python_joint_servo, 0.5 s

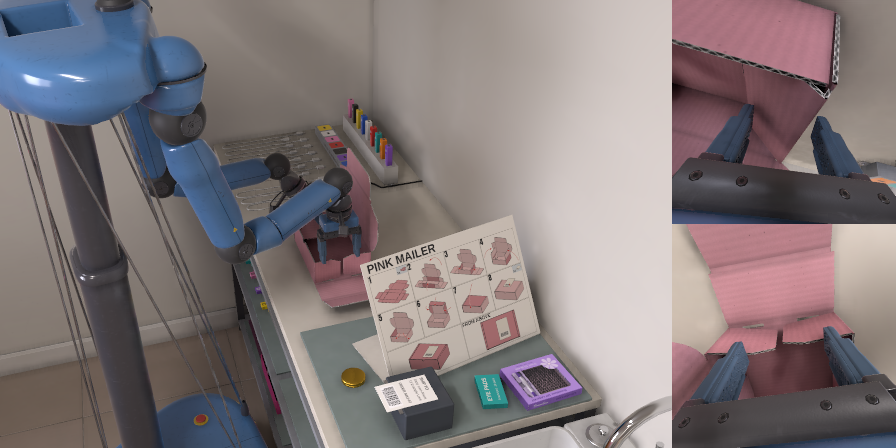R joints -15 9 95 0 -104 -68, 479 -109 82, 0 1 -100, -99 13 0, 84. L joints -13 -3 99 4 -64 6, 521 97 62, 51 -19 -84, 15 98 -13, 65. Torso joints 831. Base. Camera -220 -1601 1238, 35 76 -54, 90 -43 -2
right.servo_j([-0.257, 0.166, 1.651, 0.006, -1.812, -1.179])
right.gripper.move(0.084)
left.servo_j([-0.230, -0.050, 1.732, 0.073, -1.114, 0.099])
left.gripper.move(0.065)
torso.move(0.831)
base.move(0.000, 0.000, 0.000)

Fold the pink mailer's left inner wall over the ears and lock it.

right.servo_j([-0.256, 0.161, 1.628, 0.002, -1.789, -1.181])
right.gripper.move(0.085)
left.servo_j([-0.271, -0.048, 1.664, -0.070, -1.047, 0.135])
